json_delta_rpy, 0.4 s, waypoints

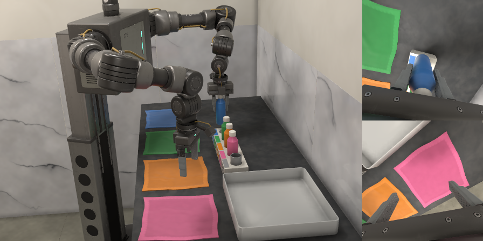R 461 -348 184, 0 0 -100, 0 -100 0, 110. L 414 255 150, 0 0 -100, 91 41 0, 43. Base. Camera 879 -1537 855, -32 87 -38, 94 32 -5

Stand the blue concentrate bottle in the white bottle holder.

{"right": {"position": {"x": -0.5, "y": 0.5, "z": 0.0}}, "left": {"position": {"x": 21.3, "y": -31.1, "z": -16.4}, "rotation": {"roll": 0.0, "pitch": 0.0, "yaw": -2.0}, "grip": 0.36}}
